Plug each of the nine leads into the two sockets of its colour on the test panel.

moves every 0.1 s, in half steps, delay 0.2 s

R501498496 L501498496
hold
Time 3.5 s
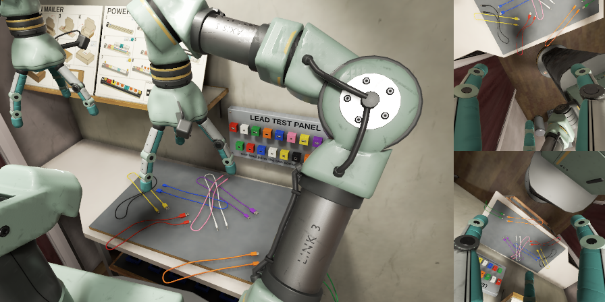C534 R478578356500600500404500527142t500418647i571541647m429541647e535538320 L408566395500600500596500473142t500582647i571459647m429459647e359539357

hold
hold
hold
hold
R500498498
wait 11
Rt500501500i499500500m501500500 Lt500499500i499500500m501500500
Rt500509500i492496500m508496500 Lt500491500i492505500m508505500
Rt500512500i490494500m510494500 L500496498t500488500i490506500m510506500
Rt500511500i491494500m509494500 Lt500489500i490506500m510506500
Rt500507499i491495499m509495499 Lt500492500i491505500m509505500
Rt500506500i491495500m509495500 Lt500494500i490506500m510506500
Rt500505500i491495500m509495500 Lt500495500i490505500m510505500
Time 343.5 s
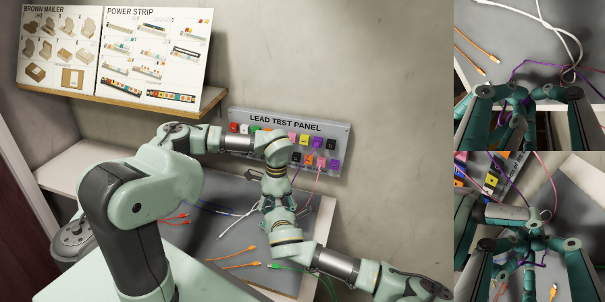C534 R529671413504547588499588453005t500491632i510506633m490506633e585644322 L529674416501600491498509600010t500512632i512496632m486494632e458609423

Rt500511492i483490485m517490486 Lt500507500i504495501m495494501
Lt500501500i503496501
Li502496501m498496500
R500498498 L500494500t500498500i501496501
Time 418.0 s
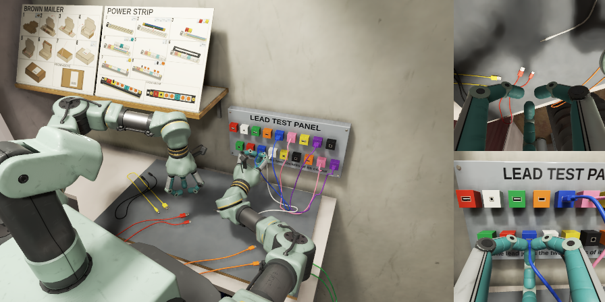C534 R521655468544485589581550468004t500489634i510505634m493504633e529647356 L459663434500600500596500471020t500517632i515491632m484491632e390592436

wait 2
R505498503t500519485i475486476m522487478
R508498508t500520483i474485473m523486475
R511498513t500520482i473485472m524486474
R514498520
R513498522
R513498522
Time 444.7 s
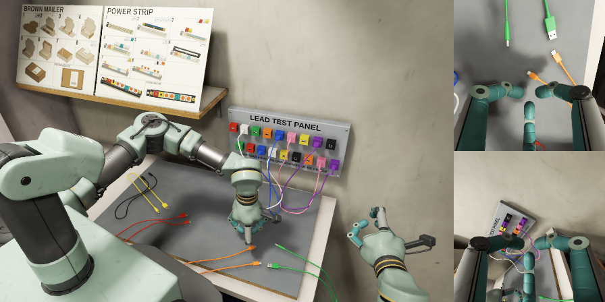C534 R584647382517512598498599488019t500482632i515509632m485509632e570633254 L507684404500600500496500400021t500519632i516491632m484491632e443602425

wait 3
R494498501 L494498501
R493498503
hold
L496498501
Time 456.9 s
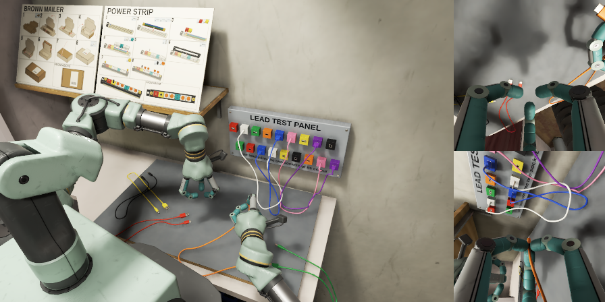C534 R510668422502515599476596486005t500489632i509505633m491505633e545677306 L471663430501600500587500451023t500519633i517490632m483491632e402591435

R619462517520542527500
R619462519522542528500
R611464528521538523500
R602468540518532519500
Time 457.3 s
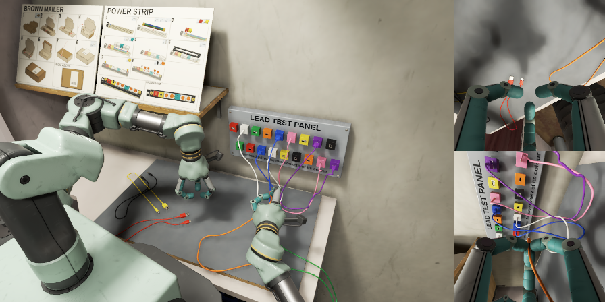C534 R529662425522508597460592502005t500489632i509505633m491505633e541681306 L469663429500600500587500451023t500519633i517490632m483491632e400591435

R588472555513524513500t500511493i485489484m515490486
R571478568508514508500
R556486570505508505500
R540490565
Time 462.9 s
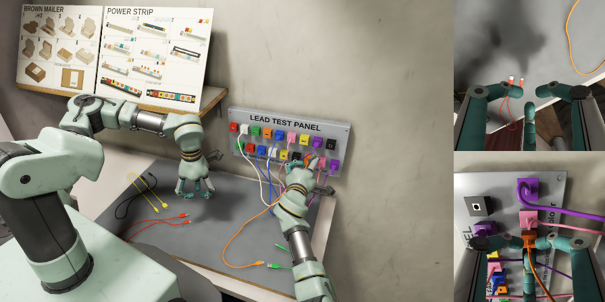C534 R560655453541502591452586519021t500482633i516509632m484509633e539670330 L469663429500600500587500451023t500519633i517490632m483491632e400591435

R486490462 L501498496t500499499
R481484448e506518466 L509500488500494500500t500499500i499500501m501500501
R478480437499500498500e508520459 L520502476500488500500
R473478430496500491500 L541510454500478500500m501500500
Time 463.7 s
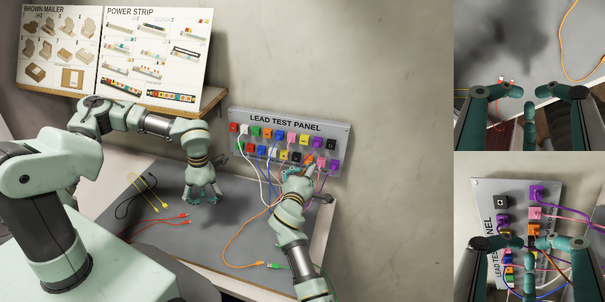C534 R555652438541502591458589517021t500482633i516509632m484510633e542674320 L475665423500600500593500462021t500519633i516490633m484491633e406592435

R482490410474500436500t500501500m501499499 L590530402500454500500
R510488402476494451500i499500501 L588536401500452500500
R543490393483488467500m500499500 L588542403500452498500
R574490386485482484500i499500500 L588544405500452498500
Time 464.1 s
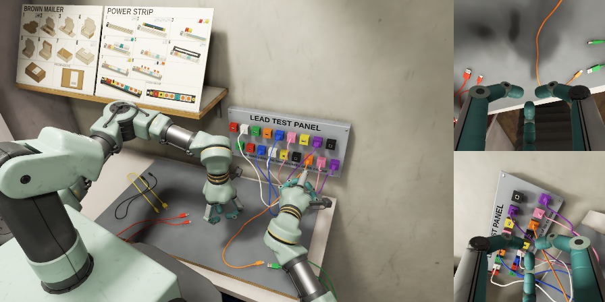C534 R551650425541501591489599504020t500482633i516509632m485509633e548673310 L490670408500600500599500486021t500519633i516490633m484491632e423596433

R591490380489480495500 L585546407500454498500
R598488377490478500500 L582546410500460500500
R601488375491478502500 L575542417500468498500
R600488379489478504500 L558534433500480498500
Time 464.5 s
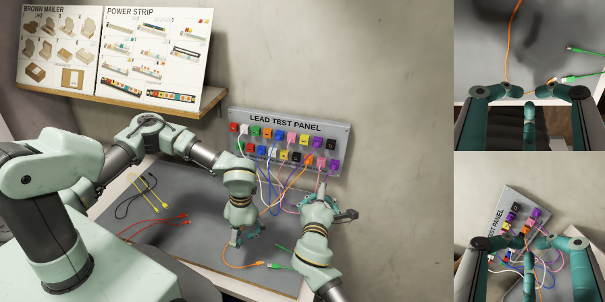C534 R562649407533505594499600496019t500483633i515509633m484509633e562662289 L504677393500600500599500512021t500519633i516490633m484491632e441603426

R594490384489480504500 L542524452500488498500
R577490405491482502500 L523514472
R555490429
R532492458498492501500
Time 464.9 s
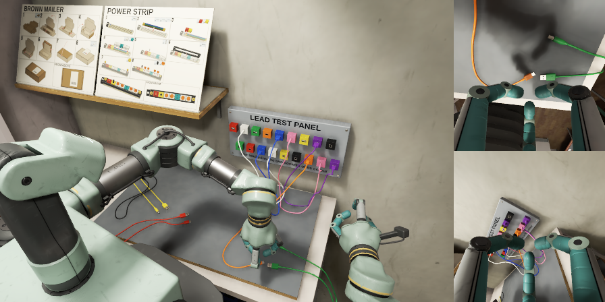C534 R578648388522510597498599490019t500483633i515509633m484509633e569643264 L514683383500600500597500523021t500519633i516490633m484491632e454609418

hold
hold
hold
hold
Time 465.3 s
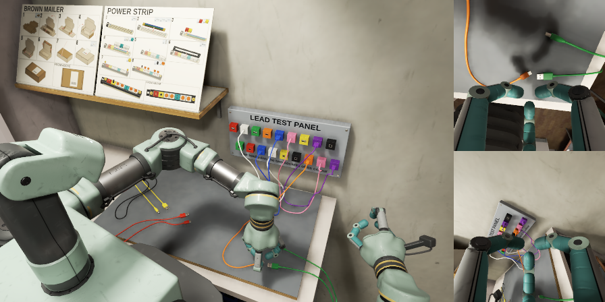C534 R584648382517512598498599488019t500483633i515509633m484509633e569634254 L515684382500600500597500524021t500519633i516490633m484491632e455610417

hold
hold
hold
R494498501
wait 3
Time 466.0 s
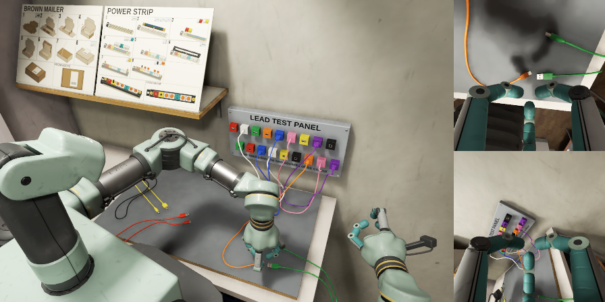C534 R584648381517512598498599488019t500483633i515509633m484509633e569634254 L515684382500600500597500524021t500519633i516490633m484491632e455610417

hold
L499508506
L501520515
L505538524498500500500
L506550528
L505552524
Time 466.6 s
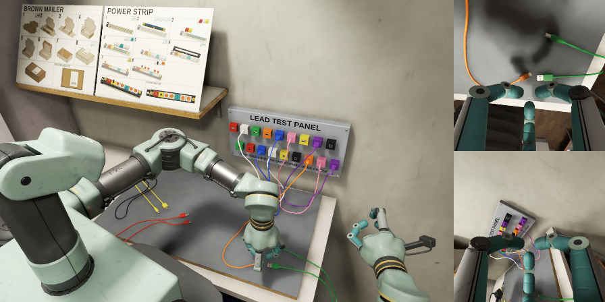C534 R584648381517512598498599488019t500483633i515509633m484509633e569634254 L515684382500600500597500524021t500519633i516490633m484491632e455611417

L501544515
L501530506
L498518501
L498508500
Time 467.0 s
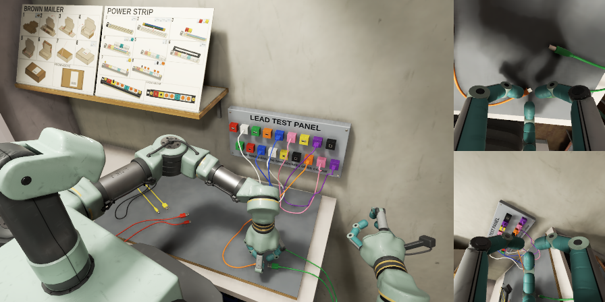C534 R584648382517512598497599488019t500483633i515509633m484509633e569634254 L516693387500600499597500524021t500519633i516490633m484491632e455617417

hold
Li500501500
R498498501 Lt500495500i496503500m504502500
hold
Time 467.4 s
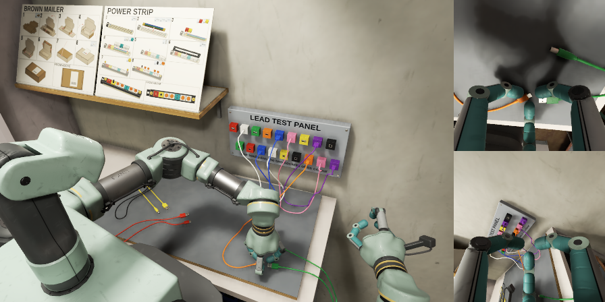C534 R583648381517512598498599488019t500483633i515509633m484509633e569634254 L516695387500600500597500524021t500518633i516490632m484491632e455618417

Li496503500m504502500
Lt500496500i496503500m504502500
Lt500496500i498501500m502501500
Lt500501500i499500500m501500500
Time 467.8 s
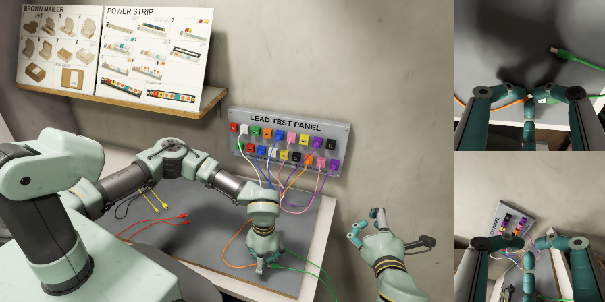C534 R584648382517512598498599488019t500483633i515509633m484509633e569634254 L516695387500600500597500524013t500514632i513493632m487493632e455618417

Lt500500499i497501498m503501498
Lt500499498i495502497m505502497
hold
hold
L498498500t500498499i493503496m507503496
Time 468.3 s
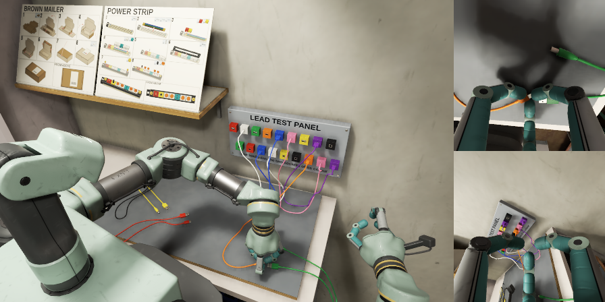C534 R583648382517512598498599488019t500483633i515509633m484509633e569634254 L516695387500600499597500524010t500511631i513493632m487493632e455618417

L498494500t500497498i492504495m508504495
L496482499
R496498499 L494468501500496500500
R483498502500498498500 L489446504500486500500i491502495m509502495
R468500505 L484432509500472502500t500499500
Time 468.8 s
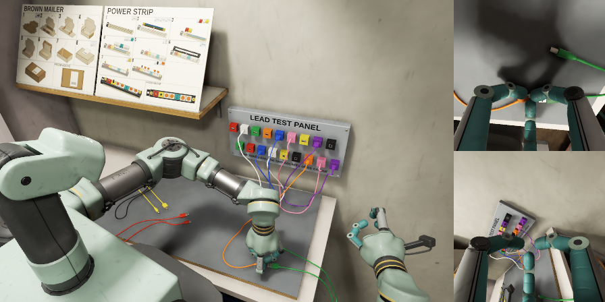C534 R584648382517512598497599488019t500483633i515509633m484509633e569634254 L516694387500600499597500524008t500510630i513495632m488495632e455618417

R440506513500496498500 L479428522499452504500
R413512521500494500500 L473432539497434503500
R393516527502492500500 L468442558497418505500
R382518530502490500500 L464452574497410505500i491501495
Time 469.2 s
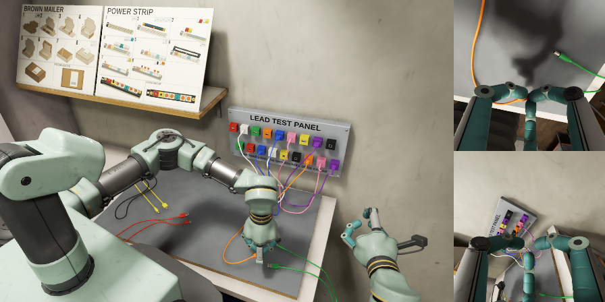C534 R578649383516512598498599488019t500483633i515509633m484509633e569635255 L514685389499600499592501540008t500509630i513496632m488496632e453612419

R378518529502490500500 L463458582497406505500
R376518529502490500500e487566548 L464460586495406505500i490500495e445502534
R376518529502490500500e483570554 L463462588495404503500m510501494
R376518531502490500500e480572561 L465466590495406503500
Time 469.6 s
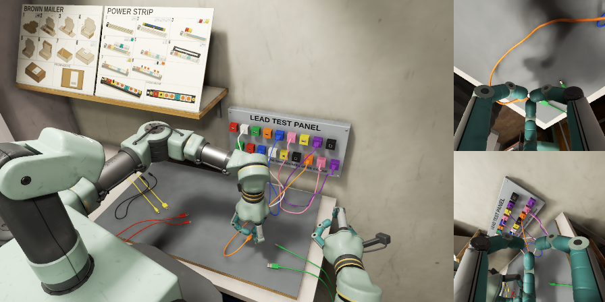C534 R560652388511511599499599489019t500483633i515509633m484509633e568643260 L509677400498600496562504578008t500509630i513495632m488496632e445609424

R376518531500490498500e476570566 L468472593495412503500i490501494
R376518531500490498500 L476480593496422501500
R376518529500490498500 L483486582496442501500m511500494
R376520529502490500500 L489492565498464500500t500501501
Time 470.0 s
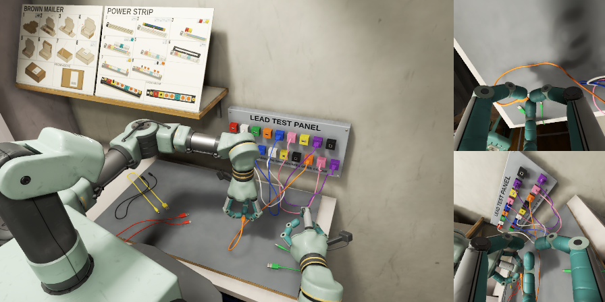C534 R541655393506510599499599490019t500483633i515509633m484509633e565654268 L504672415499600492516508598008t500509630i512495632m487496632e436609429

R376520529502490500500 L493494539500482500500t500499499i492503495m508502495
R378518531502490500500
R380518530502490500500 L499498506500498500500
R387516527502490500500
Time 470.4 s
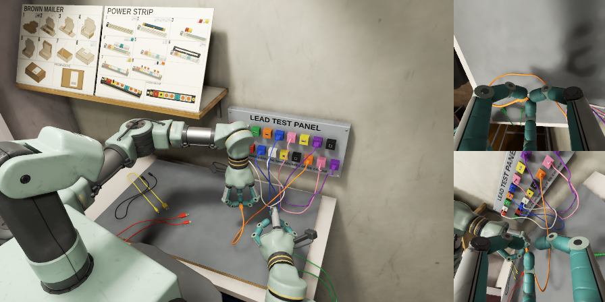C534 R521659397501510600500600490019t500483633i515509633m484509633e559665279 L503671425501600491495509599008t500509630i513495632m488496632e432609431

R407512522 L498498500
R431508515500494500500
R459504509
hold
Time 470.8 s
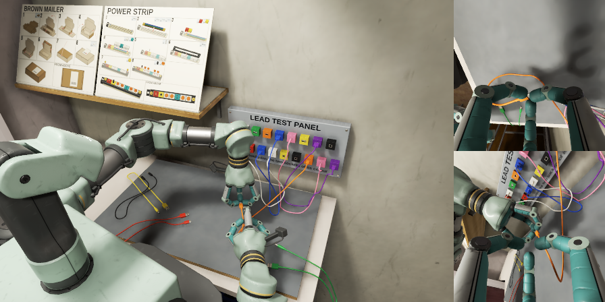C534 R504662402496509600500600491019t500483633i515509633m484509633e550676290 L503671425500600491495509599008t500509630i513496632m488496632e432609431

Li491502495
hold
hold
hold
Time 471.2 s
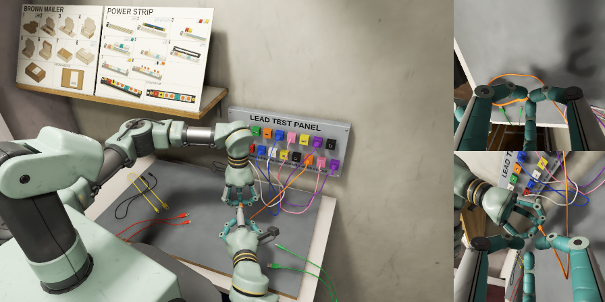C534 R501662403495509599500600491019t500483633i515509633m484509633e548678293 L503671425500600491495509599008t500509630i513496632m488496632e432609431

hold
R500498498
hold
hold
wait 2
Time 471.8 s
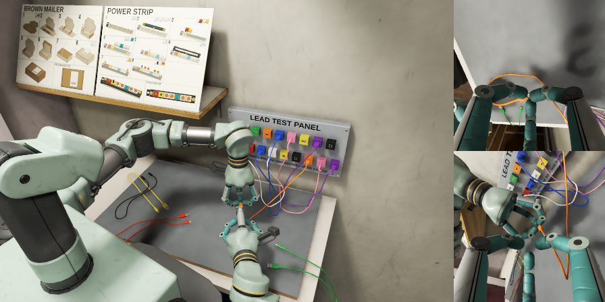C534 R501662403495509599500600491019t500483633i515509633m484509633e548678293 L503671425500600491495509599008t500509630i513496632m488496632e432609431

R499504512506500499500
R501512529513500499500
R505524550520498501500
R506530561524498502500
R506534563520498501500
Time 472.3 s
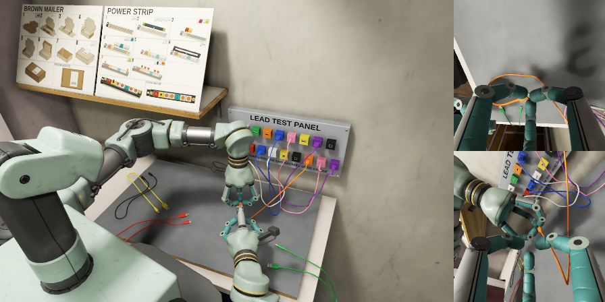C534 R502663405495505600500600495019t500483633i515509633m484509633e547679293 L503671425500600491495509599008t500509630i513496632m488496632e432609431

R503530556
R501524548
R501518539 Li491501494
R499514531
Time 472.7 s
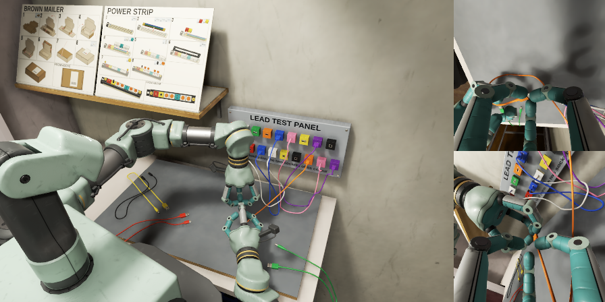C534 R503668414494495600500600505019t500483633i515509633m484509633e540684295 L503671425500600491495509599008t500509630i513496632m488496632e432609431

R497510522
Lm508502495
hold
hold
